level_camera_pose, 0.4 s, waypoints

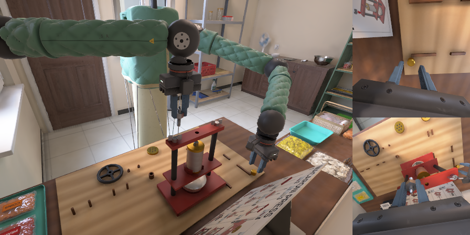R 16 251 482, 0 100 1, 90 0 45, 23. L 343 517 540, 0 100 0, -33 0 95, 39. Base. Camera 571, 1 49 87, 100 -3 0
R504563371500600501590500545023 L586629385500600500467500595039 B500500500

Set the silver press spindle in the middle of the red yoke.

R519558367500600501582500557000 L586630385
